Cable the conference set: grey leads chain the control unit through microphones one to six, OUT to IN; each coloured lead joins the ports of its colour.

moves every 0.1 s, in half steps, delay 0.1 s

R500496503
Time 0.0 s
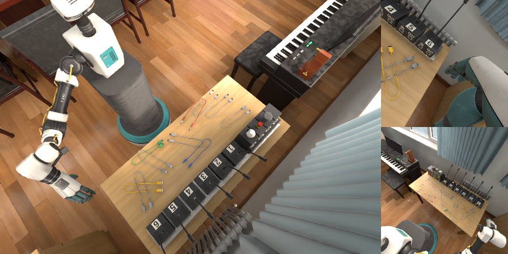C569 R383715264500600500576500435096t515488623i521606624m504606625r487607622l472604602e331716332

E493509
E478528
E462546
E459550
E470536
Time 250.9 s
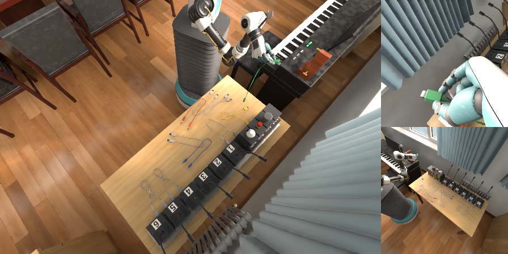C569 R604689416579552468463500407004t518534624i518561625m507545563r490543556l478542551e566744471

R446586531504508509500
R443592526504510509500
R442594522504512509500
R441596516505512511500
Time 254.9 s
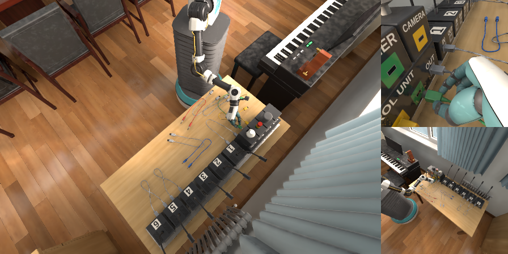C569 R582787366549571450431496427004t518534624i518561625m507545563r490543556l478542551e517761462

R503494501502502503500
R506494498504504507500
R509492496506506508500
R511494495506506508500
R508494494
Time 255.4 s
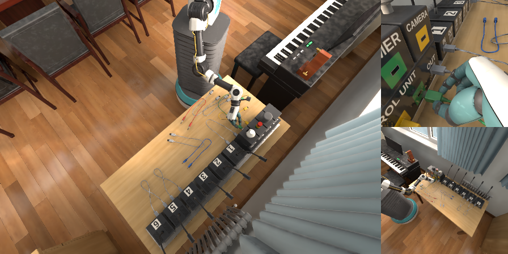C569 R583787365545574451430496429004t518534624i518561625m507545563r490543556l478542551e522760462

R505494497
R502494499502500499500
R503494498
hold
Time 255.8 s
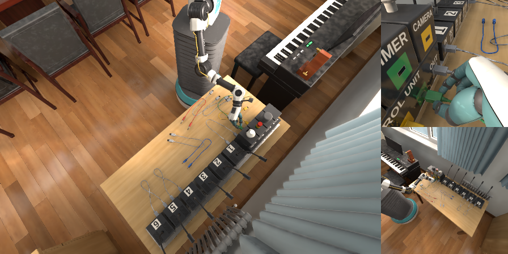C569 R584787364544576452429496430004t517534624i517561625m507545563r490543556l478542551e524759461

hold
hold
hold
R499496503
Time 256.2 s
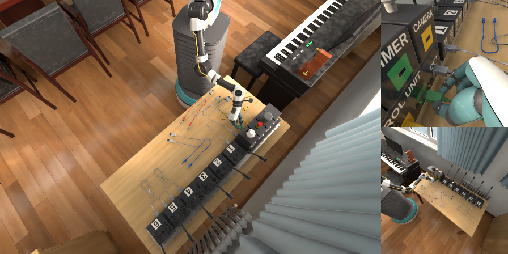C569 R584787364544576452429496430004t517534624i517561625m507545563r490543556l478542551e524759461

R496496505
R496496505498500501500
R497494502
hold
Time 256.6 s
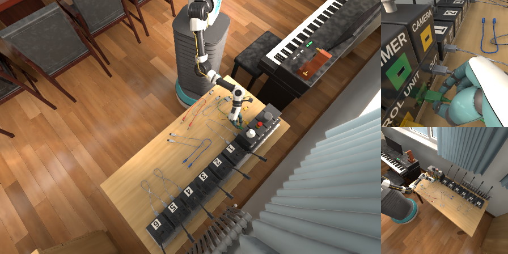C569 R584787364543576451429496430004t517534624i517561625m507545563r490543556l478542551e523759461

R500494500
R503494498
R505494497501500497500
hold
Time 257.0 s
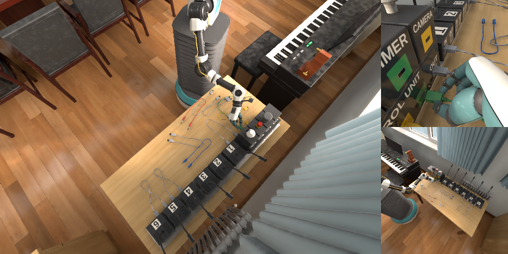C569 R584786364543576451429496430004t517534624i517561625m507545563r490543556l478542551e524759461

hold
R503496501
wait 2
R503498501497502495500
R503498501494502492500
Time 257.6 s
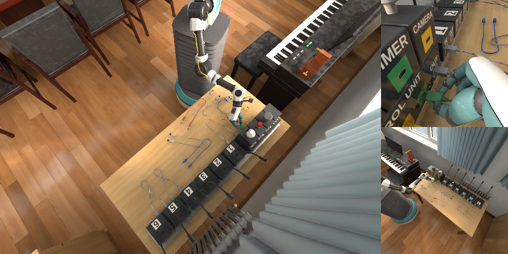C569 R584786364544575451428497430004t516534624i517561625m507545563r490543556l478542551e524759461

R504500502493504490500
R504498499496504491500
R508498497497506492500t505519493
R508496497499504496500
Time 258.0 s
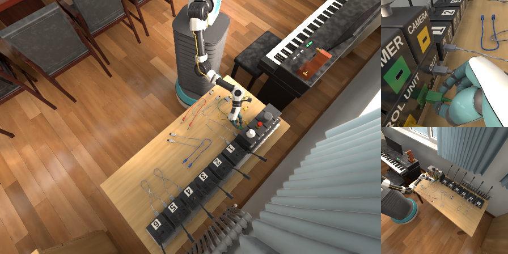C569 R584787364547571448426499432004t516534624i517561625m507545563r490543556l478542551e523760461

R508496497501504497500
hold
hold
hold
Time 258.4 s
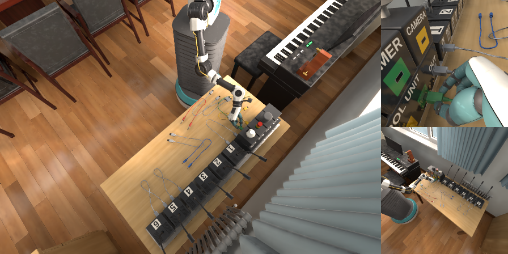C569 R585787363546571447425500434004t516534624i517561625m507545563r490543556l478542551e524759461

R509494499501502497500t507523491i502477490
R512494497502506496500t507524490i503476489
R514494495504510495500t507525490i504477490
R514494493504512492500
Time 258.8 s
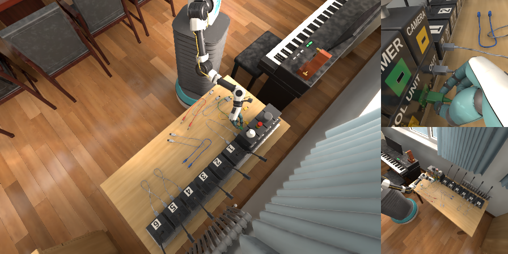C569 R585787363546571447423502436004t515534624i515561625m507545563r490543556l478542551e526759461

R514496493504512492500
R515496490504512492500
R515496490503510493500
R515496490503508493500
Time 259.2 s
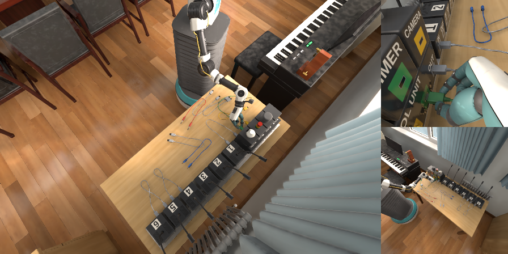C569 R586786363544571446418507443003t513535623i515562625m507545563r490543556l478542551e530758461

Rt505524491i505475490
hold
hold
hold
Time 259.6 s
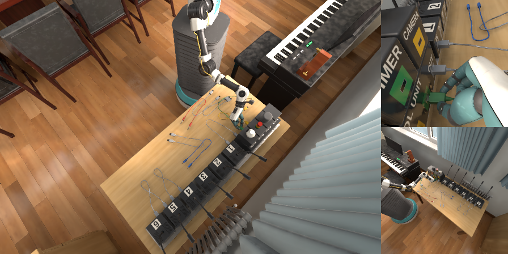C569 R586786363544571445417509445002t510537623i515563625m507545563r490543556l478542551e531757460

R513496494
R514496493501502497500
R518496490502504496500
R519496489501508494500
R519496489501508494500
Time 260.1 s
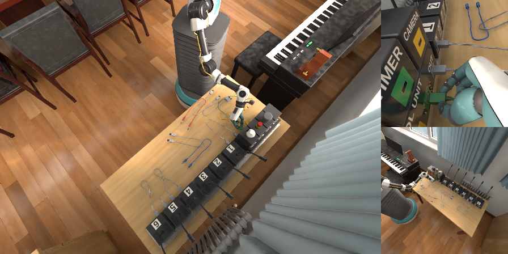C569 R586786362543572445416510447002t508537622i515563625m507545563r490543556l478542551e533756460

R519496489501506494500
R521496488501504494500
hold
hold
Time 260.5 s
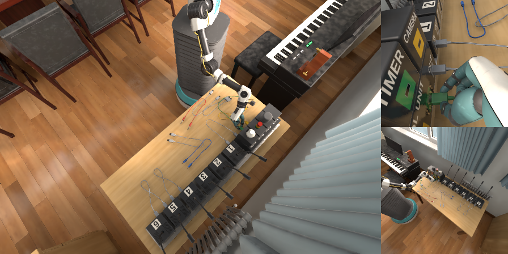C569 R587786362542572444414513451000t506539622i515564626m507545563r490543556l478542551e536755459

R518498490499500498500
hold
hold
R517496493t512523490i506469486
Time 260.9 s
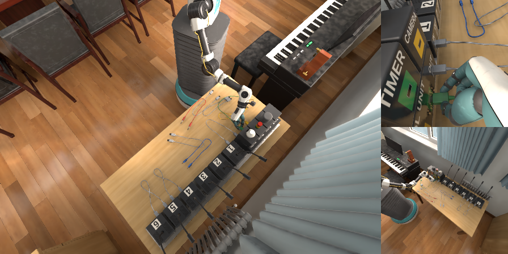C569 R587786362541572444413513452000t505539621i515564626m507545563r490543556l478542551e536755459

Rt513528487i507465482
R519496492499500496500t513528486i507464481
R520494491499502496500
R522494490501504494500
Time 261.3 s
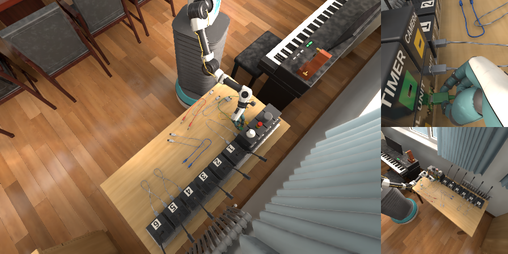C569 R587786362541572444413514453000t505541620i516564626m507545563r490543556l478542551e537754459

R525496490499504496500
R523498492499502496500
R523498492499502496500
R522498493
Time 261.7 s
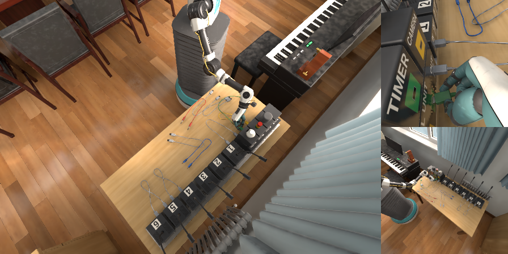C569 R588786361540572443411515457000t502544618i516565626m507545563r490543556l478542551e539753459

hold
hold
R515498497497488502500t515518493i505465484
R509500499493478507500t515515495i504468486
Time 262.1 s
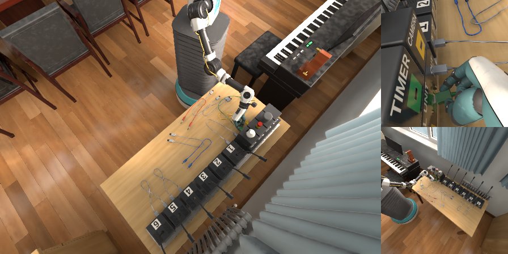C569 R588785361540572443411515457000t502545618i516565626m507545563r490543556l478542551e540753459

R504502502491472511500t515513496i504470487
R499502503490472510500t514512497i503472489
R498500504490474510500i502473490
R498500504490476509500t510513496i500475490
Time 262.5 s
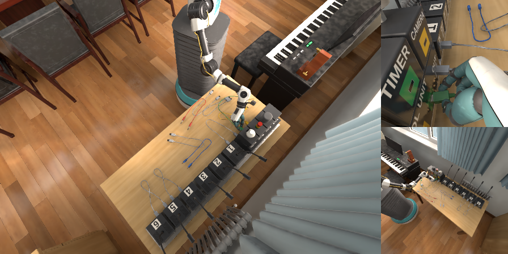C569 R587786362544572446419506442000t507541621i517565626m507545563r490543556l478542551e532757460

R498500504491480508500t508514495i502476491
R496500505494484506500i504477492
R496498505
Rt506515495i504478492
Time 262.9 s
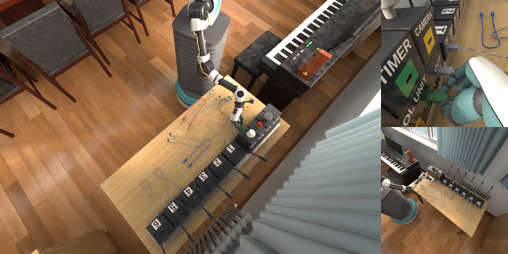C569 R587786362546572448425500434001t508539622i515564626m507545563r490543556l478542551e527758461

R498498504498500501500t505515494
Rt504516494
hold
hold
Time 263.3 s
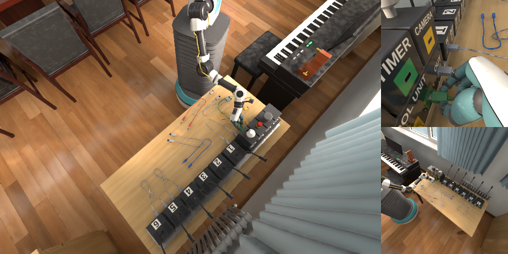C569 R587786362546572448425500434001t508538622i516564626m507545563r490543556l478542551e527759461

R498498501t503516494
hold
hold
R499496503t502516494i503479493
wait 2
